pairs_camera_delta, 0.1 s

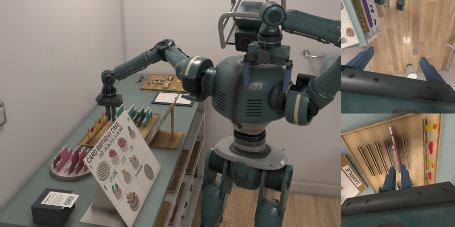R -284 24 2089, 2 90 43, -97 -8 21, 13. L 282 -86 1288, 1 91 42, 85 21 -48, 110. Base. Camera 1001, -1 -91 -42

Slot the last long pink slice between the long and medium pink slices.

R: position x=+0 y=+5 z=+2 rotation rx=-0.5 ry=+0.4 rz=+0.4 grip=+1 | L: position x=+0 y=+0 z=+0
